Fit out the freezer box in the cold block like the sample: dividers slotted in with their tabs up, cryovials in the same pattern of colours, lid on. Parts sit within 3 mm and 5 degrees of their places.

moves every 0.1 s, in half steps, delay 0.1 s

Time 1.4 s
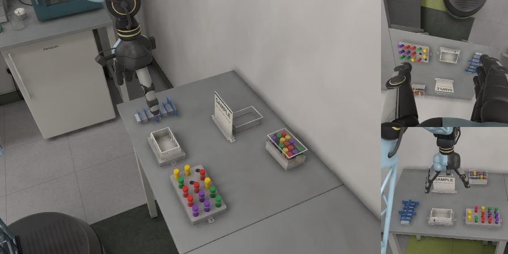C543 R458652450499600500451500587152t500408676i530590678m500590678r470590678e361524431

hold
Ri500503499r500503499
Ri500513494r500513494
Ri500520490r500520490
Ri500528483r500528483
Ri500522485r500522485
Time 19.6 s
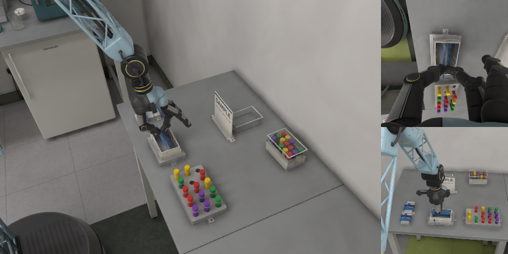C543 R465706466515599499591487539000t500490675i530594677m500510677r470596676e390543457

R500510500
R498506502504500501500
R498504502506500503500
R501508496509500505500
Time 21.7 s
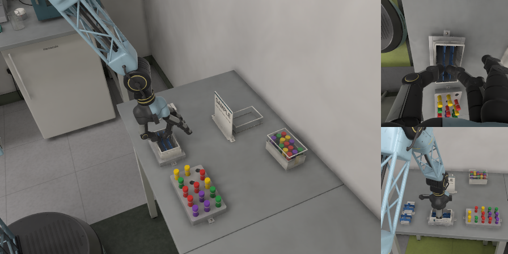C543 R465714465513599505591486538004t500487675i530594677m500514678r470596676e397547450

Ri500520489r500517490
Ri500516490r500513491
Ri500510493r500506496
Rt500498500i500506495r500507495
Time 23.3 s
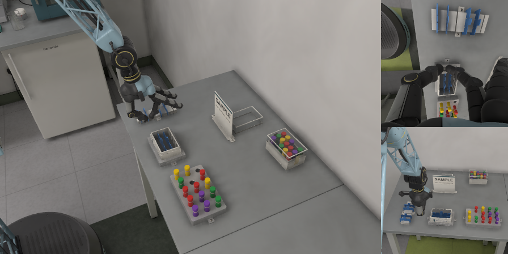C543 R452707488514599505591486538004t500485675i530621660m500513678r470620661e384541465

R449506585500500502500r500505496
R454514577
R468526551r500501499
R485532526r500501499
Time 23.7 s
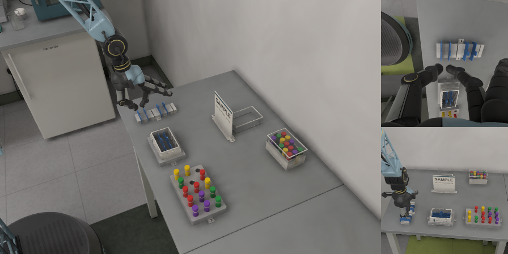C543 R441708506513599505592486538005t500485676i530623659m500513678r470624658e378541477

R495522509
R500508502
hold
hold
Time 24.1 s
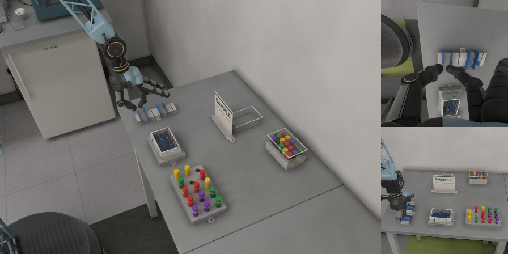C543 R439712509513599505592486538005t500485676i530623659m500513678r470623658e379543481

R502504498
R502510498
R500520500
R500526500
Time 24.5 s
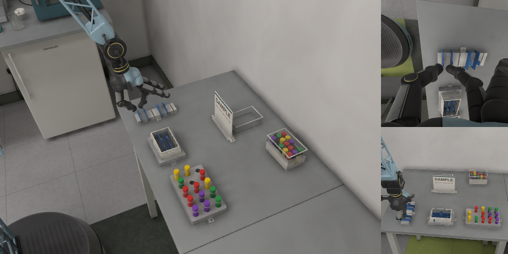C543 R439713509513599505592486538005t500485676i530623659m500513678r470623658e380544481

R500526500
R500520498
R500512498
hold
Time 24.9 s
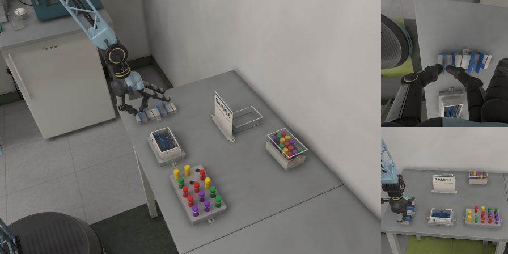C543 R439719509513599505592486538005t500485676i530623659m500513678r470623658e384547483

hold
R500500500t500502500i500502498m500498500
Rt500505500m500495500
Rm500495500
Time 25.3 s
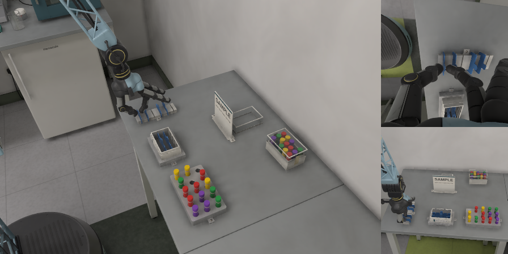C543 R439719509513599505592486538005t500485676i530623659m500513678r470623658e384547483

Rt500505500m500495500
Rt500502499i500502498m500495498r500501499
Rt500505497i500499501m500490495r500497502
R500498500t500508495i500495504m500485492r500493506
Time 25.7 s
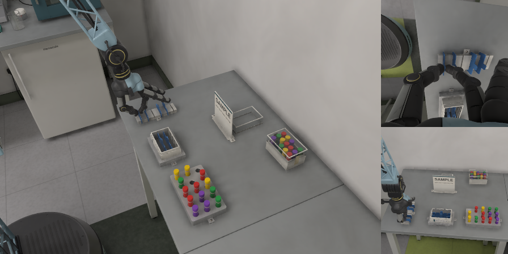C543 R439719509513599505592486538000t500488676i530622660m500510679r470623658e384547483

R500486500i500492506m500487493r500491507
R500470500t500510496i500491507m500486494r500493505
R500446498500498500500i500492506m500487494r500494504
R501430496500494500500i500492505r500493504
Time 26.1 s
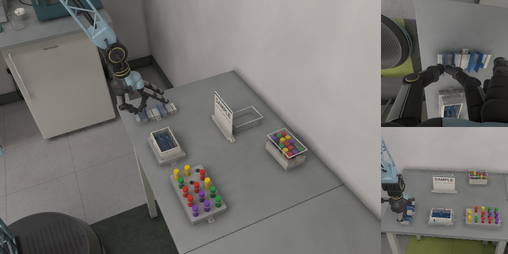C543 R439716509513599505592486538000t500489675i530614666m500509677r470613667e382546482

R510434487500482500500i500496502r500493504
R517450478500472500500i500497502m500486494r500493504
R524470471500466500500i500494503r500492504
R524484469500464500500
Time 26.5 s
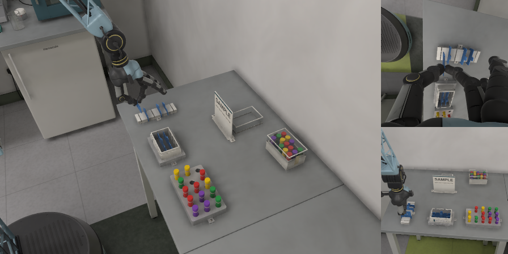C543 R441703507512599507586486548000t500489675i530607670m500509678r470605672e377538473

R522494469500462502500i500496502r500494503
R522498471500462502500i500496502r500495502
R522500471500464500500i500495502
R520500471500464500500
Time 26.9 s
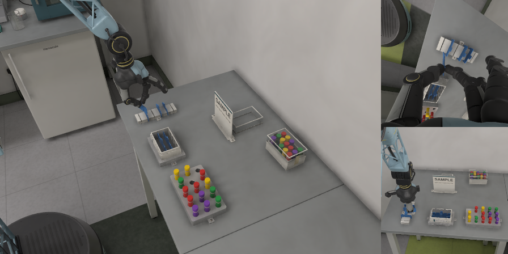C543 R446701500510599510570486570000t500489675i530601674m500509678r470597675e382538462

R520500469500464500500
R522500469500464500500i500498501
R522500469500464500500
R522500471500464500500
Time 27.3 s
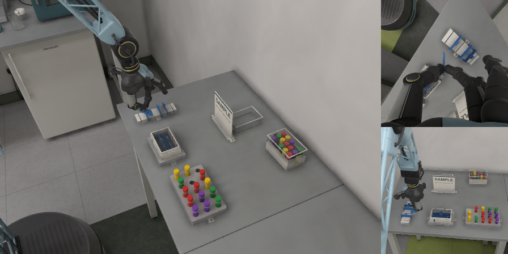C543 R450701494507599512549486586000t500489675i530596676m500509678r470595676e387539452

R522500471502464500500
R522500471502464500500
R520502469500464500500
R522500471500464500500
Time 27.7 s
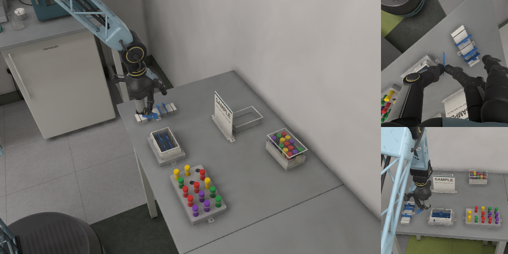C543 R455701488504599514524486596000t500489675i530595676m500509678r470595676e392542441

R523500473500464500500
R522500469500464500500e518514467
R520502471500464500500e516516470
R521500473500464500500
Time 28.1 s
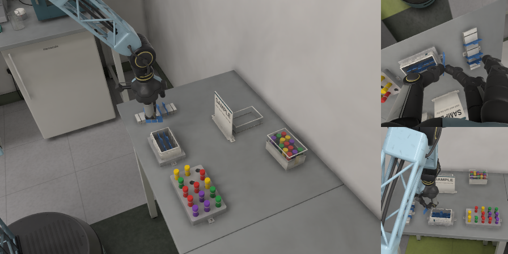C543 R459701482500599514498486599000t500489675i530595676m500509678r470595676e396545433

R522502471500464500500
R522506471500466500500
R517512476500472500500
R512514482500478500500
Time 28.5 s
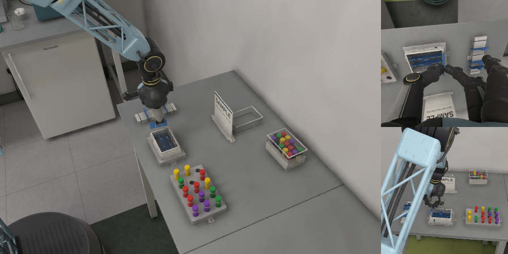C543 R464702476496599514472486595000t500489675i530595676m500509678r470595676e399549426

R509510491
R502504498500496500500
hold
hold
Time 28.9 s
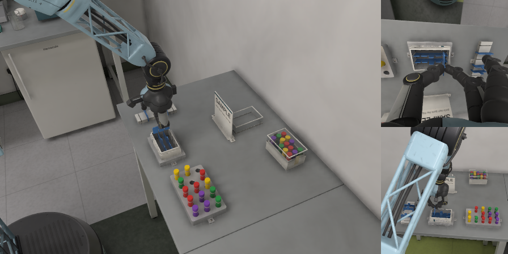C543 R465704473494599513463486592000t500489675i530595676m500509678r470595676e402552423

R502504498
R502512498498498498500
R500520498
R500528500500498500500
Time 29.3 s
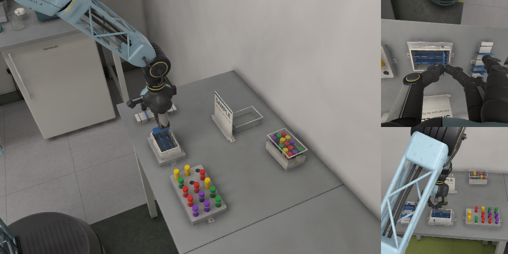C543 R465705473495599513462486591000t500489675i530595676m500509678r470595676e402552423

R500536500
R500540500
R498526500
R500508500
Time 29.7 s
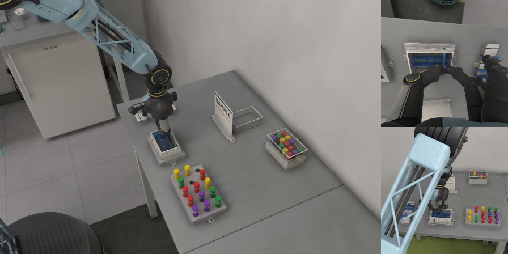C543 R465712473494599513461486591000t500489675i530595676m500509678r470595676e406556424

hold
hold
Rt500507497m500489495
Rt500502499m500496499
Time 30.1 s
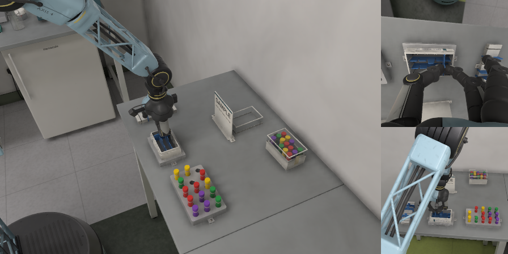C543 R465713473495599513461486591000t500489675i530595676m500509678r470595676e406557424

Rt500499500m500501500
hold
Rt500499500
Rm500501500
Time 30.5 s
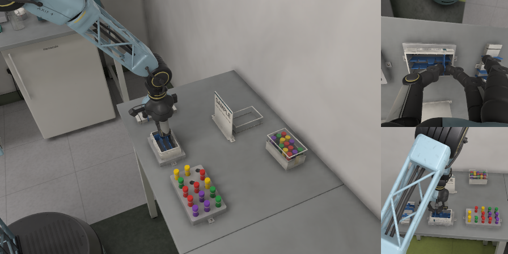C543 R465713473495599513461486591000t500488676i530595676m500511678r470595676e406557424

Rt500497500m500503500
Rt500496499m500504499
Rt500497500i500504498r500504498
Ri500516491m500502500r500515492
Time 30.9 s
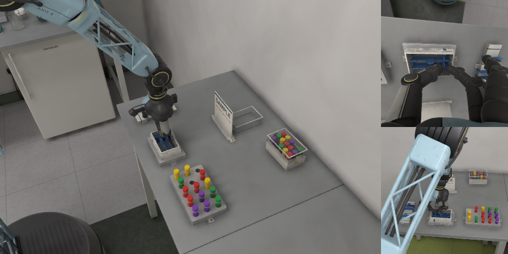C543 R465713473495599513461486591006t500485675i530595676m500514677r470595676e406557424

Ri500517491r500517491
Ri500516490r500516490
Rt500499500i500515489r500514490
Ri500512491r500512491
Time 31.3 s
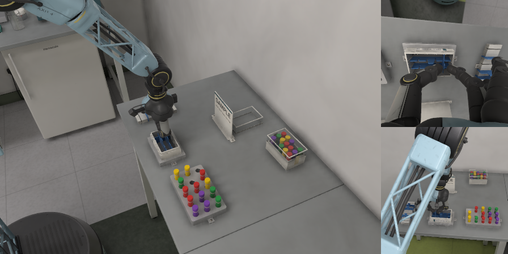C543 R465713473495599513461486591008t500484676i530613666m500515678r470613666e406557424

Ri500509493r500509493
R500496500r500505496
R500480500
R498464502500502500500t500501500m500499500
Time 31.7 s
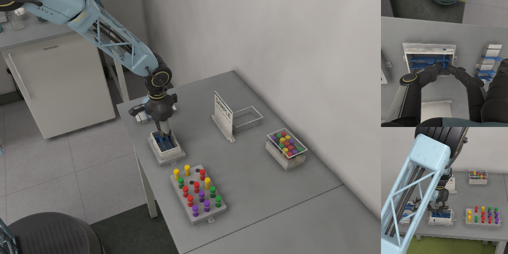C543 R465712473495599513461486591009t500483676i530624657m500515678r470624658e406557424

R493464511500514500500m500498499
R487476524500526500500t500504498i500498502m500493497r500497502
R484490532500534500500t500499500i500500499m500500501r500500499
R484494534500538500500t500503499i500499501m500496499r500499501
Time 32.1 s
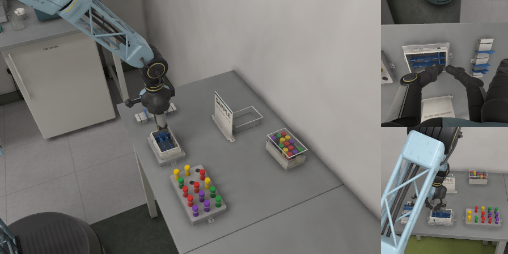C543 R464706476496599513473486595003t500485675i530624658m500511676r470623659e402552426

R482498531500538500500t500505498i500496503m500493497r500495504
R484498530500538500500t500499501i500503497m500501501r500501499
R482500533500538500500t500499501i500503497m500501501r500502499
R482500533500538500500t500498502i500504496m500505503
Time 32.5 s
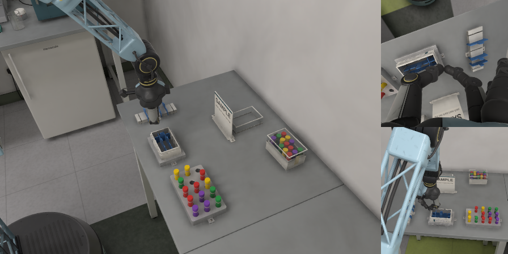C543 R460706483500599514501486599000t500486675i530622659m500510676r470621659e399548435

R482500535500538500500m500503501
R482500535500538500500
R482500533500538500500
R482498533500538500500
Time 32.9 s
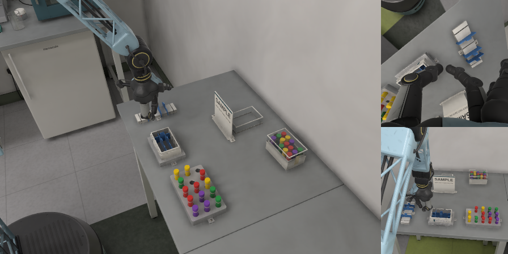C543 R457706490504599513528486595005t500485676i530624657m500513678r470624657e396546445

R482498533500538500500
R482500535500538500500
R482500535500538500500
R482500533500538500500
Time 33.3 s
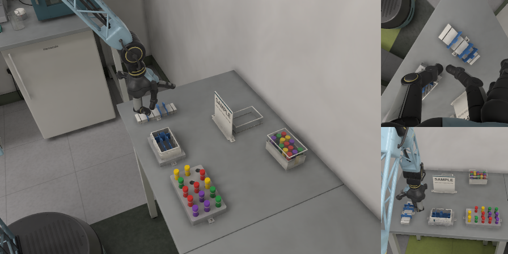C543 R453706497507599512554486583005t500485676i530624657m500513678r470624657e391543455

R482500533500538500500
R482500533500538500500
R482500535500538500500
R482502535500538500500
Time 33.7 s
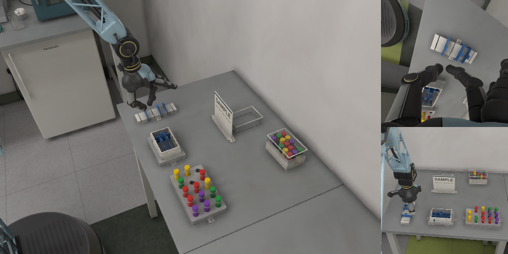C543 R450706504510599509575486565005t500485676i530624657m500513678r470624657e386542466

R482508535500536498500
R484516532500536498500
R487528524500528500500
R492534515500518500500
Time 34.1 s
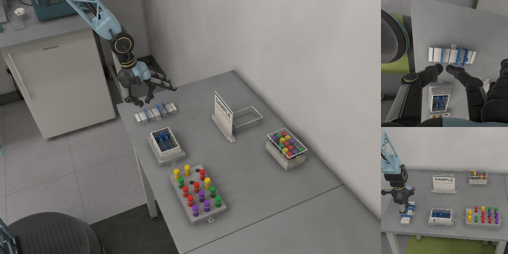C543 R446709511513599506590486542005t500485676i530624657m500513678r470624657e381543478

R497524504
R498508502
hold
hold
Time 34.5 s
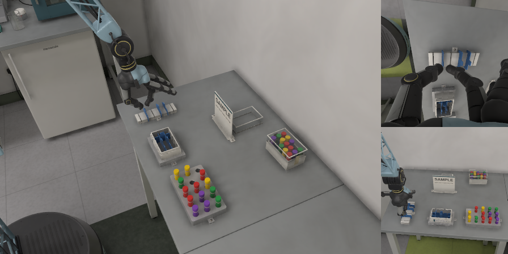C543 R445713512513599506592486538005t500485676i530624657m500513678r470624657e382546483

R502512500
R500526500
R500532500
R500528500
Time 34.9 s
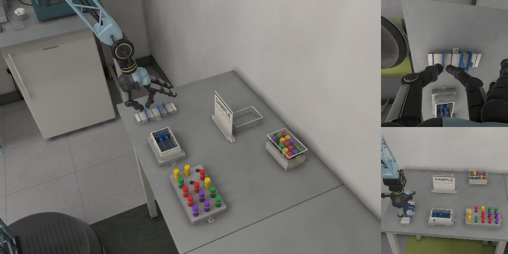C543 R446716512513599505591486538005t500485676i530624657m500513678r470624657e383547484

R500516500
hold
hold
Rt500502500m500498500
Rt500506500m500495500
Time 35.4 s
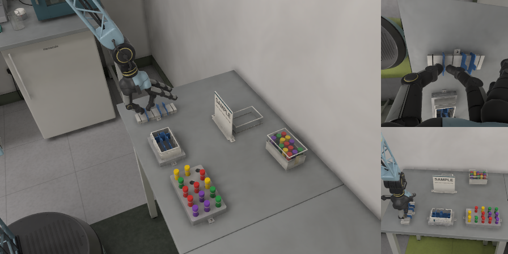C543 R446719512513599506591486538005t500485676i530624657m500513678r470624657e386550485

hold
Rt500505500m500495500
Rt500503498i500499501m500495497r500499501
Rt500506497i500496504m500490495r500494505
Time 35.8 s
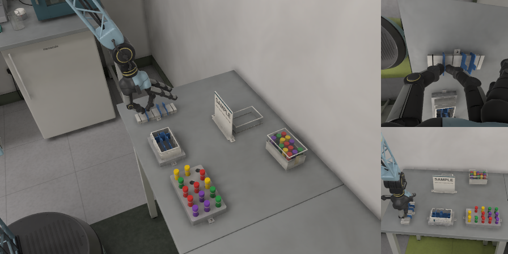C543 R446719512513599506591486538000t500489677i530624657m500511679r470624657e386550485

R500498500t500509495i500493506m500485492r500493506
R500486500i500492506m500486494r500492506
R500470498t500509496i500492506m500486494r500492506
R500446498i500492506r500492506
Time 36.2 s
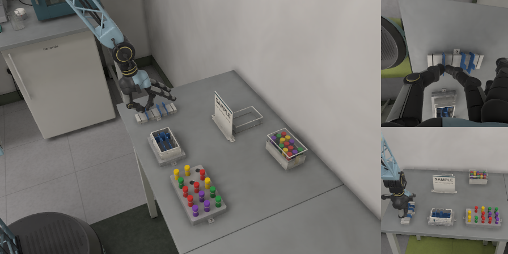C543 R446717512513599506591486538000t500489675i530617663m500509677r470616664e385549485

R501430496500498500500i500492505r500492505
R508432485498484500500i500492505r500492505
R514446472498472500500i500492505r500492505
R519466463500464502500i500492505r500492505
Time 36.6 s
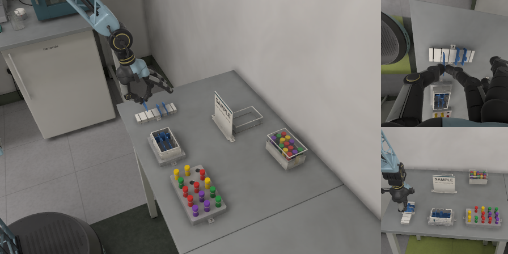C543 R446704510513599506588486545000t500489675i530608669m500509677r470607670e379542479

R519484463500462502500i500492505r500492504
R519496463500462500500i500491504r500495502
R520500465500464500500
R517500461500464500500i500496502r500496501
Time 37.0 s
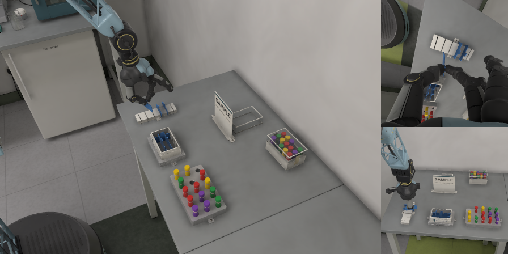C543 R450701502511599509573486567000t500489675i530597675m500509677r470598675e382539467

R517500461500464502500
R517500463500464502500
R519500463500464500500
R519500463500462500500
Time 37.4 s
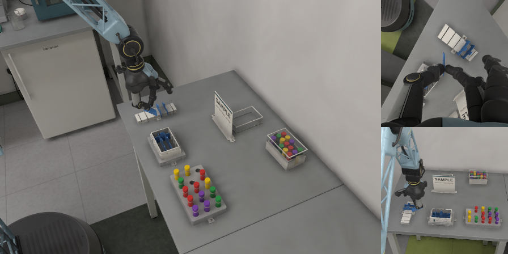C543 R454701495507599511553486584000t500489675i530595676m500509677r470594676e387540456

R519500463500464500500
R519500463500464500500
R517500463500464500500
R518500465502462500500
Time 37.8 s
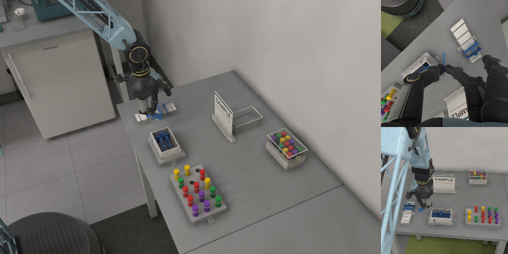C543 R458701487504599513528487595000t500489675i530595676m500509677r470594676e391542445

R518500465502464500500
R517500463500464500500
R517500463500464500500
R519500463500462500500
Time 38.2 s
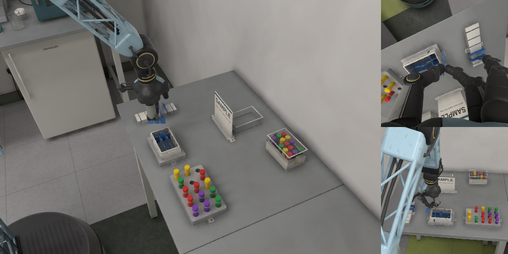C543 R461701480500599514502486599000t500489675i530595676m500509677r470594676e395545435

R519500463500462500500
R518504465500464500500
R518506467500466500500
R514510472500470500500
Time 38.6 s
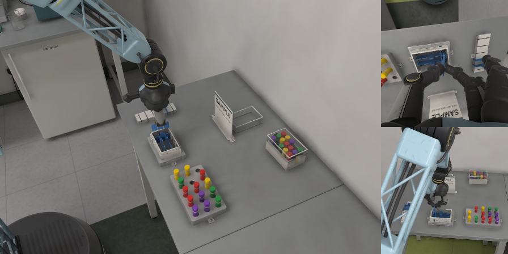C543 R465701472497599514475486596000t500489675i530595676m500509677r470594676e398548426

R511514476498478500500
R505510489498488500500
hold
hold
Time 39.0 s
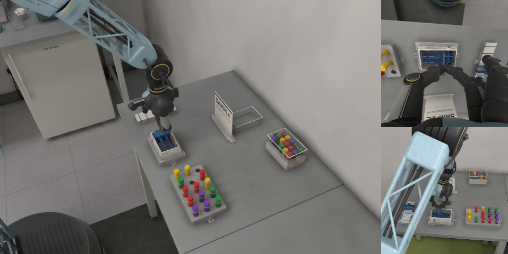C543 R467703468494599513462486591000t500489675i530595676m500509677r470594676e401551422

hold
R502508500
R502514498
R502524498
R500528500
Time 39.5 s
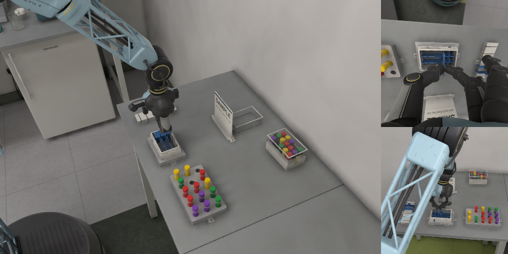C543 R467705468494599512462486592000t500489675i530595676m500509677r470594676e402552422

R500536500
R500538500500498498500
R500526500
hold
